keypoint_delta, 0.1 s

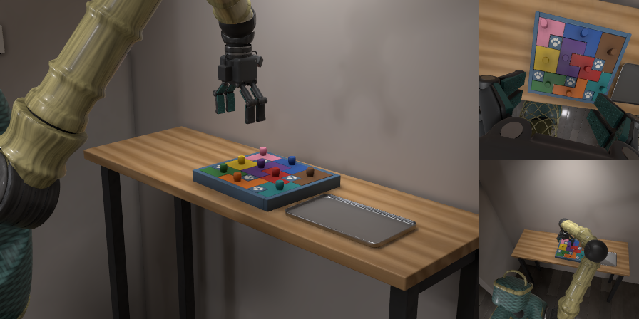R -5 428 1638, 1 100 0, 57 -1 -82, 112. Base. Camera 597, 0 31 95, 100 1 0

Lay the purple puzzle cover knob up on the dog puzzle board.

done
